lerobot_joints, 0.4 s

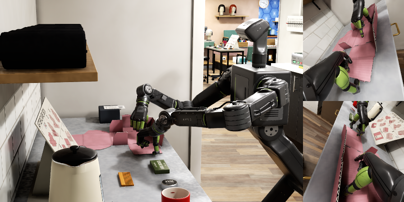R joints 43 26 -22 88 65 -91 -40, 528 -157 13, 3 0 -100, 36 93 2, 73, tips 15 -14 122, 16 103 124, 7 44 74, -10 40 66, -21 39 59. L joints 81 43 -93 94 87 -35 -6, 539 89 9, 9 -14 -99, -56 81 -17, 37, tips 15 -11 112, 15 -82 112, 6 -43 74, -10 -40 66, -22 -39 59. Torso joints 393. Base. Camera 814 1769 576, -17 -97 -20, -99 17 0
{"right_j1.pos": 43.3, "right_j2.pos": 25.8, "right_j3.pos": -22.2, "right_j4.pos": 88.2, "right_j5.pos": 65.4, "right_j6.pos": -90.7, "right_j7.pos": -40.5, "right_grip.pos": 76, "right_thumb_x.pos": 15.4, "right_thumb_y.pos": -14.3, "right_thumb_z.pos": 122.3, "right_index_x.pos": 15.7, "right_index_y.pos": 103.3, "right_index_z.pos": 124.5, "right_middle_x.pos": 6.5, "right_middle_y.pos": 43.7, "right_middle_z.pos": 73.8, "right_ring_x.pos": -9.9, "right_ring_y.pos": 40.1, "right_ring_z.pos": 65.6, "right_little_x.pos": -21.3, "right_little_y.pos": 38.9, "right_little_z.pos": 59.3, "left_j1.pos": 80.9, "left_j2.pos": 43.2, "left_j3.pos": -93.1, "left_j4.pos": 94.4, "left_j5.pos": 86.9, "left_j6.pos": -34.8, "left_j7.pos": -5.5, "left_grip.pos": 39, "left_thumb_x.pos": 15.0, "left_thumb_y.pos": -10.6, "left_thumb_z.pos": 111.9, "left_index_x.pos": 15.2, "left_index_y.pos": -81.8, "left_index_z.pos": 112.4, "left_middle_x.pos": 6.0, "left_middle_y.pos": -43.2, "left_middle_z.pos": 74.2, "left_ring_x.pos": -10.0, "left_ring_y.pos": -40.0, "left_ring_z.pos": 66.0, "left_little_x.pos": -21.6, "left_little_y.pos": -39.3, "left_little_z.pos": 59.3, "t1.pos": 393.2, "forward.pos": 0.0, "left.pos": 0.0, "turn_left.pos": 0.0}

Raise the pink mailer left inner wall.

{"right_j1.pos": 42.3, "right_j2.pos": 25.6, "right_j3.pos": -22.8, "right_j4.pos": 87.0, "right_j5.pos": 65.1, "right_j6.pos": -90.3, "right_j7.pos": -41.7, "right_grip.pos": 60, "right_thumb_x.pos": 15.8, "right_thumb_y.pos": -0.4, "right_thumb_z.pos": 126.1, "right_index_x.pos": 19.1, "right_index_y.pos": 92.2, "right_index_z.pos": 127.5, "right_middle_x.pos": 6.5, "right_middle_y.pos": 43.7, "right_middle_z.pos": 73.9, "right_ring_x.pos": -9.9, "right_ring_y.pos": 40.1, "right_ring_z.pos": 65.4, "right_little_x.pos": -21.0, "right_little_y.pos": 39.0, "right_little_z.pos": 59.2, "left_j1.pos": 83.5, "left_j2.pos": 42.0, "left_j3.pos": -91.8, "left_j4.pos": 95.4, "left_j5.pos": 86.6, "left_j6.pos": -37.2, "left_j7.pos": -2.1, "left_grip.pos": 22, "left_thumb_x.pos": 20.4, "left_thumb_y.pos": -20.4, "left_thumb_z.pos": 110.2, "left_index_x.pos": 15.2, "left_index_y.pos": -82.0, "left_index_z.pos": 113.2, "left_middle_x.pos": 6.0, "left_middle_y.pos": -43.3, "left_middle_z.pos": 74.8, "left_ring_x.pos": -10.1, "left_ring_y.pos": -39.9, "left_ring_z.pos": 66.5, "left_little_x.pos": -21.2, "left_little_y.pos": -39.0, "left_little_z.pos": 60.1, "t1.pos": 392.9, "forward.pos": 0.0, "left.pos": 0.0, "turn_left.pos": 0.0}
